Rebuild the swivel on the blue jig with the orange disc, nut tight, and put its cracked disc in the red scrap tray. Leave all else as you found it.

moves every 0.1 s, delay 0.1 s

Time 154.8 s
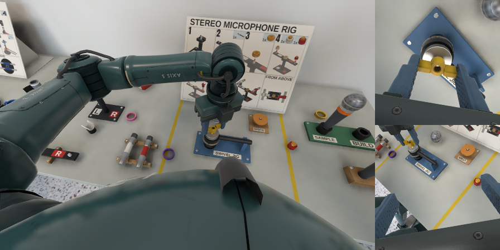C553 R587551282450564558578505562110e619578208 L520598323500600500591500542047e446554326 E513553

hold
R493505505500497500495 L499491502500501500500
R484510510500494500486 L496485506500502500500
R474516516500492499500 L487495518500507500500
R467520521501489499490 L478511529500512500500
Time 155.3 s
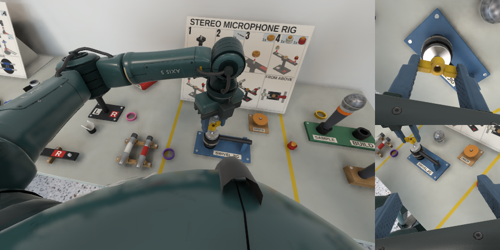C553 R583554285447564555575505567096e619577209 L519594325500600500592500539047e444552326 E513553

R463523524501487499500 L474521536500514500500
R462525524501487500489 L474525536500514500500
R462525524501487500500e506495526 L479528529500512500500
R462525525501487499488e501502535 L485529521500509500500
R462525526501487499500e494510542 L492527512501505500500
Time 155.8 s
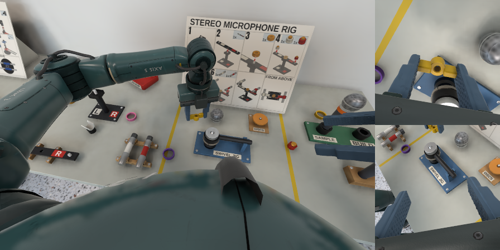C553 R565566297437565543559503581076e623574217 L507605341500600499598500519047e434554325 E513553

R462525526501487499489e486518544 L497525504
R462525525501487499500 L499522500
R462525525501487499489 L500517499
R461525525501487500500 L501510500
R462525525501487499493
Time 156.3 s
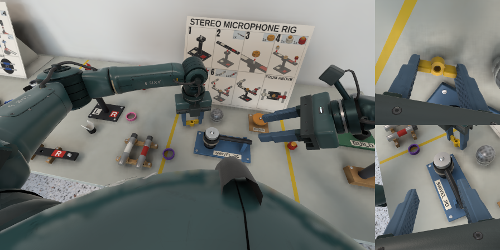C553 R542581312429566526535501594046e612584244 L505618344500600500599500514047e433559323 E513553

R468529522501489499500
R475532517501491499500
R486529510500495500500
R495521504
R500512501
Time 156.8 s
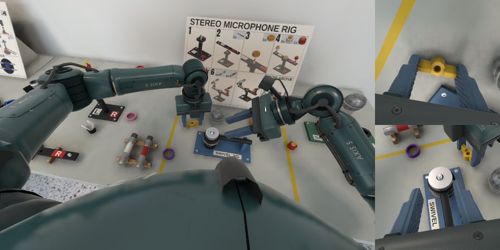C553 R529596320427566514519500598041e603589252 L505618344500600500599500515047e433559323 E513553

hold
hold
hold
R501506500500500500496 L500500500500500500519
R502514500500500500492
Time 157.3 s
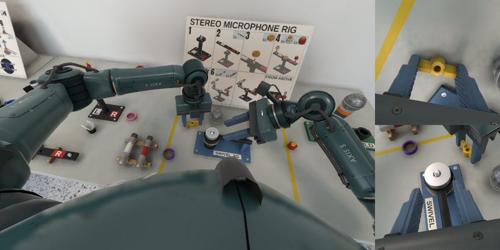C553 R529599321427566515520500598037e603589251 L505618344500600500599500515049e433559323 E513553

R502521500
R502523500500500500497
R501521499e496507491
R501516500e496506494
R500508500
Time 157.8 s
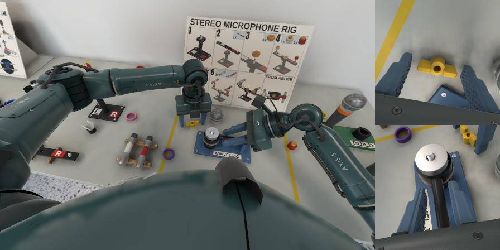C553 R530609320427566514519500598030e602592247 L505618344500600500599500515066e433559323 E513553

R500502500
hold
R500500500500500500470
hold
hold
hold
